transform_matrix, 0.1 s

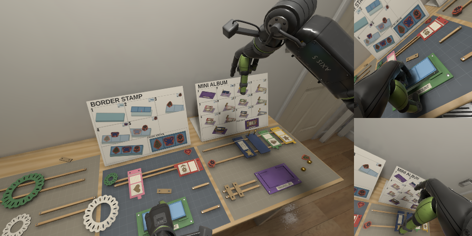R 554 -202 389, 0 0 -100, 100 0 0, 70, tips 15 -11 123, 15 103 124, 6 44 75, -10 40 68, -21 39 60. L 252 37 15, 2 0 -100, -95 -30 -2, 26, tips 16 -18 106, 16 -75 108, 6 -44 74, -10 -40 66, -22 -39 59. Base. Camera 104 -2 633, 74 0 -67, -1 -100 0
right matrix: 0.002 1.000 -0.001 0.554 1.000 -0.002 0.001 -0.202 0.001 -0.001 -1.000 0.389; gripper: 0.070; thumb: 0.015 -0.011 0.123; index: 0.015 0.103 0.124; middle: 0.006 0.044 0.075; ring: -0.010 0.040 0.068; little: -0.021 0.039 0.060
left matrix: 0.303 -0.953 0.023 0.252 -0.953 -0.303 0.002 0.037 0.005 -0.022 -1.000 0.015; gripper: 0.026; thumb: 0.016 -0.018 0.106; index: 0.016 -0.075 0.108; middle: 0.006 -0.044 0.074; ring: -0.010 -0.040 0.066; little: -0.022 -0.039 0.059
base: 0.000 0.000 0.000

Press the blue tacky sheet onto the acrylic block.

right matrix: 0.057 0.998 -0.002 0.553 0.998 -0.057 0.001 -0.232 0.001 -0.003 -1.000 0.368; gripper: 0.050; thumb: 0.015 0.001 0.125; index: 0.015 0.086 0.120; middle: 0.006 0.043 0.074; ring: -0.010 0.041 0.066; little: -0.021 0.039 0.059
left matrix: 0.300 -0.954 0.004 0.252 -0.954 -0.300 0.004 0.039 -0.002 -0.005 -1.000 0.023; gripper: 0.027; thumb: 0.017 -0.017 0.106; index: 0.015 -0.077 0.110; little: -0.021 -0.039 0.059
